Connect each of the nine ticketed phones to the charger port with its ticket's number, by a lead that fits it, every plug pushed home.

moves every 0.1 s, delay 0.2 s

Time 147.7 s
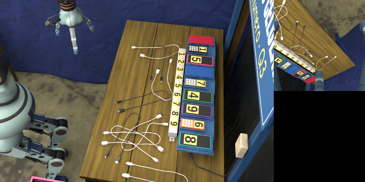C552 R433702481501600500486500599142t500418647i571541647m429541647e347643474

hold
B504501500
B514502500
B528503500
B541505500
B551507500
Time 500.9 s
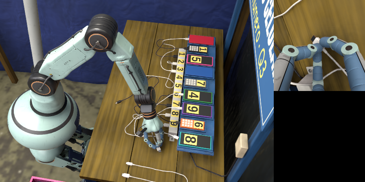C552 R517799409522584451465554577003t500498642i513501646m486503646e464670450

R494485496t500501500i483497492m516496493
R495484497t500500501i484497493m515496493
R495484498t500499500i485498493m514497493
R496487499t500499500i486499494m513497494
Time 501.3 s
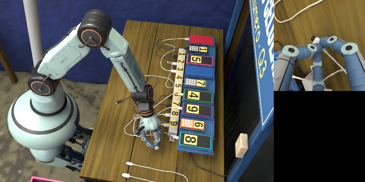C552 R514792407523584451465554577004t500497643i514501647m486503647e458665450

R497490499t500497501i488500495m511499496
R499494499i489500496m510499496
R500498500t500499501i488499495m511498495
Rm512498495
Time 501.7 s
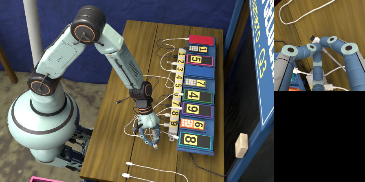C552 R513788407522584451465554577006t500495643i514501647m486503647e455662450

Rt500501500
R499501500500501500500m511498495
R495503499500504500500i489500496m510498496
R491507497500508500500t500499500i490500496
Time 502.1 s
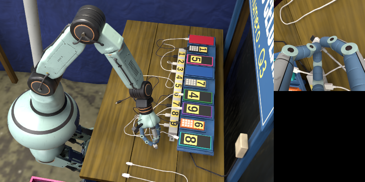C552 R512788407522584451465554577005t500496643i514501647m486503647e455662450

R487513496500512500500m509499496
R485518496500514500500t500498501i491500497m508499497
R487520497500514500500i489500496m510499496
R490520497500512501500t500500501i488499495m512498495
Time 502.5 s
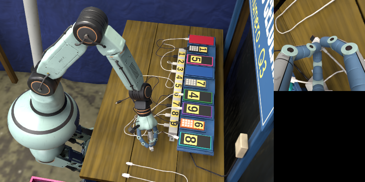C552 R506795405513584448481554582006t500495644i514502647m486503647e458665450

R495517498500508501500
R497513499500506500500m511498495
R499509500t500499500i489500496m510499496
R500507500t500498501i491501497m508500497
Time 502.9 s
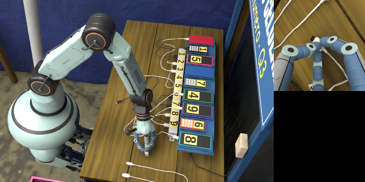C552 R504801405506584447490553584006t500495644i514502647m486504647e464670449

Rt500497501i492502498m507500498
Rm507500498
Rt500496501i496502499m505501499
Rt500497502i495502499m507501499
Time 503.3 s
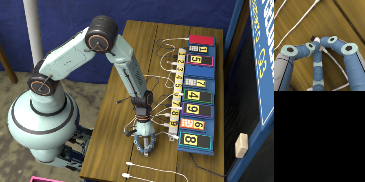C552 R504803405506585447490553584009t500492645i514503648m485505648e465671448

Rt500498501i494502498m508501498
Ri493502498m509500498
Ri492502497m509499497
Ri491502497m510498496
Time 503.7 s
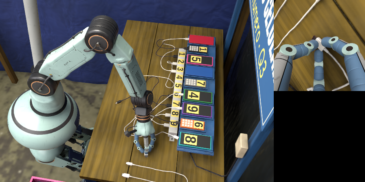C552 R504803405506585447490553584012t500489646i514505648m486507649e465671448

Ri490501496m511498496
Ri489501496m511497495
Rt500498500m511498495
Rt500491500i496505496m504502495
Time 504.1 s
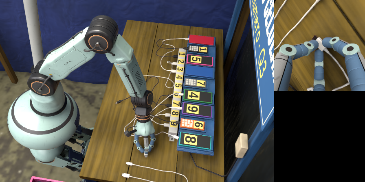C552 R504803405506585447490553584012t500489646i514506648m486507649e465671448

Rt500491500i497506495m503503495
Ri497506495m502503495
Rm502502497
Ri497501498m502501498
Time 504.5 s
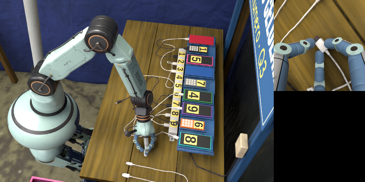C552 R504803405506585447490553584021t500481646i515512645m486510645e465671448

Rt500497500i500501499m499502499
Ri501501500m498502500
Ri502501500
R500497501i502500501m498501501
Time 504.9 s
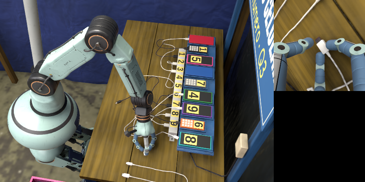C552 R504803405506585447490553584025t500478646i516514644m484512644e465671448

R500494501i503498502m497500502
R500489501501499499500i503497502
R501484500501497499500
R502481499503493499500m499499501
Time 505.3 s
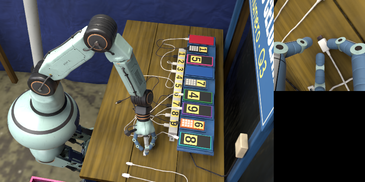C552 R504799405508585448490553584029t500477646i519512646m481512646e463669449

R504479499507487499500
R507479499508483500500
R508481499507480499500
R509484499506478498500
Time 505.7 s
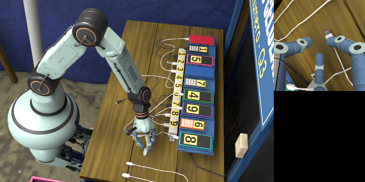C552 R506791405516588456476546585029t500477646i520511646m480511647e454661448

R510486498504479497500
R510488498502481497500
R509490499500481496500
R509491499499482496500
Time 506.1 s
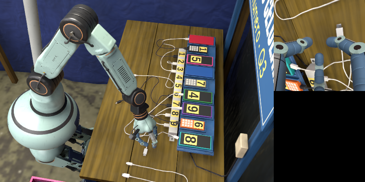C552 R511785405531590469452543576029t500477646i520511646m480511647e447657446

R509492499498482496500
R510493499497483495500
R511493499495483494500
R513493498493483493500
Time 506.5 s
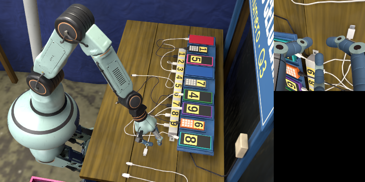C552 R516781405546586478435550557029t500477646i520511646m480511647e445656444

R513493498492484493500
R514495499491484494500
R515496499491484494500
R516499499492487495500
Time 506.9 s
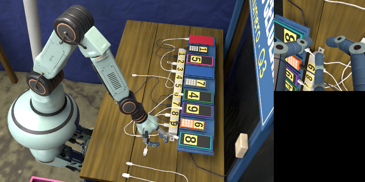C552 R521778404557579480429560536029t500477646i520511646m480511647e445656443

R515501499495491497500
R511502499497495498500
hold
hold
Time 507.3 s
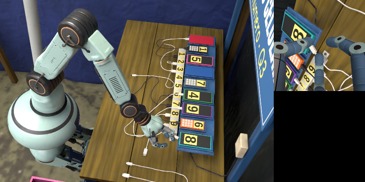C552 R528778403564575482428567521029t500477646i520511646m480511647e448659441

hold
R500500500
B500501500
B502506500
B505514500
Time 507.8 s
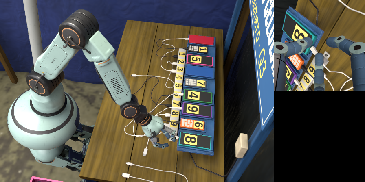C552 R528778403564574482428567520029t500477646i520511646m480511647e448659441

B508521500
B508522500
B506518500
B503509501
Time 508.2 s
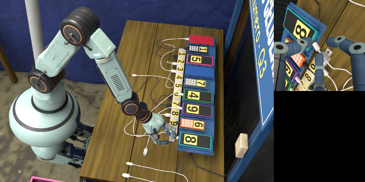C552 R530778412564574482428567520029t500477646i520511646m480511647e450659449

hold
hold
hold
hold
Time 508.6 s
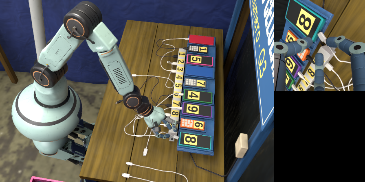C552 R530778414564574482428567520029t500477646i520511646m480511647e451659451

hold
hold
R505505499t500502500i498499500m502499500
R509509499500501499500t500502499i497498499m504498499
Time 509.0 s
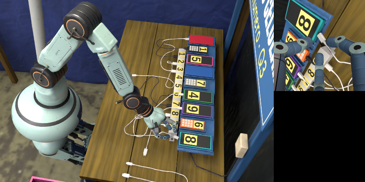C552 R530778414564574482428567520029t500477646i520511646m480511647e451659451

R510511500t500499500i501500500m501500500
R509511500499501498500t500503499i496498498m504498498
R507511499t500499500i501501500m499500500
R506509499t500502500i496498499m504498499
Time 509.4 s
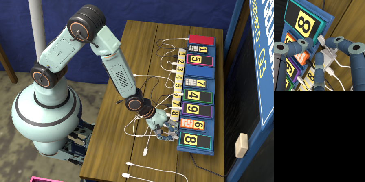C552 R534782414565574481429568521026t500478646i518510646m482510646e456662450

R505506499t500504498i494496497m507496497
R504504499t500505498
Rt500498501i503502502m497502502
R500501500t500497502m494504503
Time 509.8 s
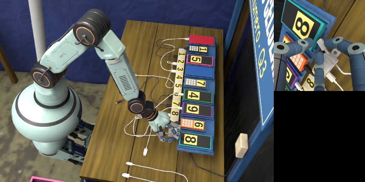C552 R536786413566573480430568521015t500483644i513507643m488507644e458665449

Ri506504504m493504503
Ri502501501m497502501
Rt500504500i496498500m504498500
Ri495497500m504497500
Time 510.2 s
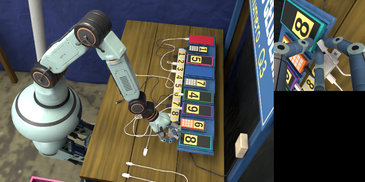C552 R536786413566573480430569521025t500480646i518511647m482511647e459665449

R500501500t500504500m505497500
Rt500504500i495497500m504497500
Rt500504501i495497500m505497500
Rt500504500i499500499m501500499
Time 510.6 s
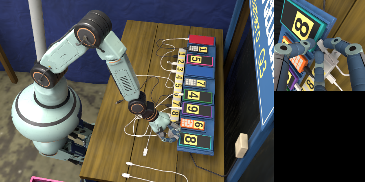C552 R536786413566573480430569521016t500484646i514508647m486508647e459665449

Ri497499499m502499499
Rt500502498i493496496m506497496
Rt500504497i489494495m510495495
Rm510495495
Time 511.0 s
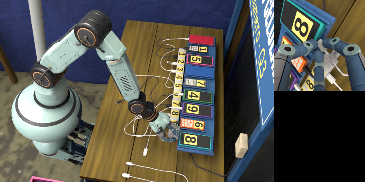C552 R536786413566573480430569521012t500488646i513507647m487507647e459665449

hold
hold
hold
hold
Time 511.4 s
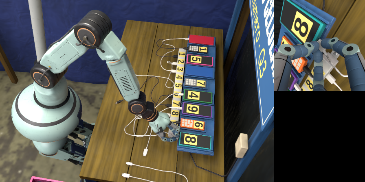C552 R536786413566573480430568521007t500492644i512505647m488504646e459665449

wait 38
R501501500
hold
R501501500
hold
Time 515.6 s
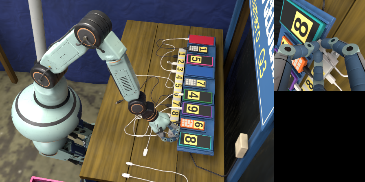C552 R536786413566573480430568521007t500492644i512505647m488504646e459665449

hold
hold
hold
hold
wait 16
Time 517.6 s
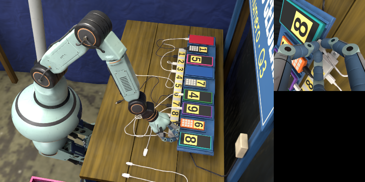C552 R536786413566573480430568521007t500492644i512505647m488504646e459665449

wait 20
R500500500t500502499i488495494m511497495
R499500501i487495494m512496495
R498500501500499500500t500502499
R498500501500498500500
R496500501500496500500
R494500502500494500500
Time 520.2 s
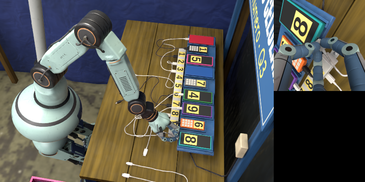C552 R536786413566573481430568520005t500493643i512503647m488502646e459665448

hold
R498500501
hold
hold
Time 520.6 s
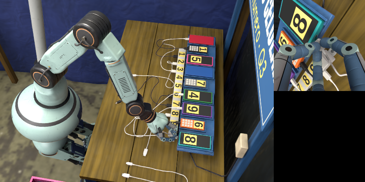C552 R534786414567573485429569516004t500493643i512502646m488502646e458665448

R498500498500496501500
R496500496500492502500
R496500495499491502500
R496500496499492502500
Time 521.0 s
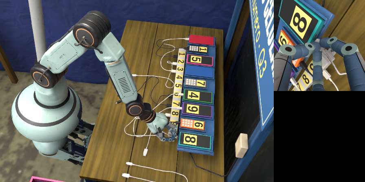C552 R533787413566574488427567512004t500493643i512502646m488502646e457665446

R497500498500493501500
R498500499500496500500
R499500499500498500500
hold
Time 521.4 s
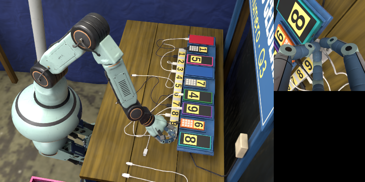C552 R532787412566575494425566504004t500493643i512502646m488502646e457665444

hold
R502500500500499501500
R504500499500498501500
R504501499501497500500
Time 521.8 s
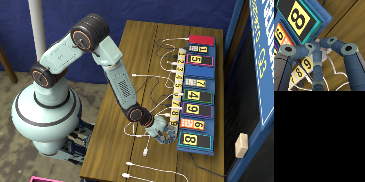C552 R532787412566575495425566503004t500493643i512502646m488502646e457665444

R503501499501498500500
R503500499
R504500500
R504500500
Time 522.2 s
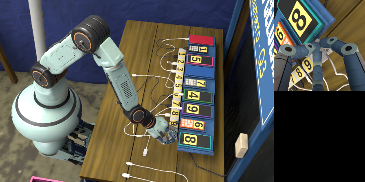C552 R533787412566575497425566502004t500493643i512502646m488502646e457666443

R504500499
hold
hold
hold
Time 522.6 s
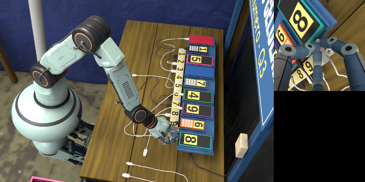C552 R535787412566575497425566502004t500493643i512502646m488502646e458666443

R502500500t500505498i482495490m516495491
R503500500t500507496i479493487m520493488
R504501499t500507496
R505501499i479493487m520493488
R505500499
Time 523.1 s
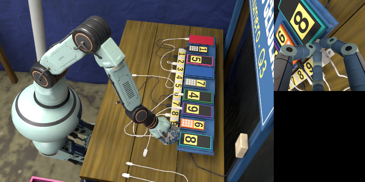C552 R536787411566575497425566502002t500495642i512502646m489502645e458667442

R505500499500499500500
Rt500504498i479492487m521493487
R505501499
hold
